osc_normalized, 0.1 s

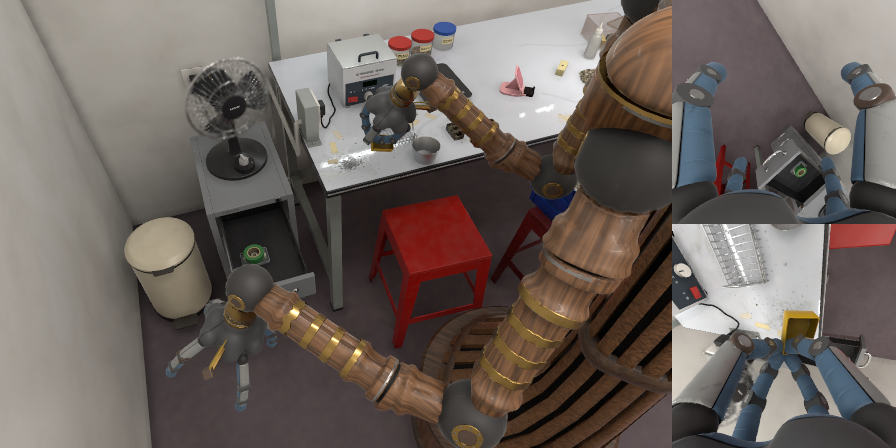R 601 -213 379, 43 -15 -89, 13 99 -10, 8, tips 0 -14 176, 12 0 178, 0 13 177, -10 0 178. L 640 471 272, 31 13 -94, 56 77 29, 195, tips 0 110 179, 110 0 179, 0 -110 179, -110 0 179. Camera 193 795 1259, 31 -58 -76, -89 -45 -2

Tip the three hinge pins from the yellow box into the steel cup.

[-0.053, -0.130, 0.011, -0.043, -0.023, -0.017, 1.00, -0.006, -0.013, 0.006, 0.025, 0.000, 0.019, -0.006, 0.019, 0.013, -0.019, 0.000, 0.013, 0.000, 0.000, 0.000, 0.000, 0.000, 0.000, -1.00, 0.000, 0.000, 0.000, 0.000, 0.000, 0.000, 0.000, 0.000, 0.000, 0.000, 0.000, 0.000]
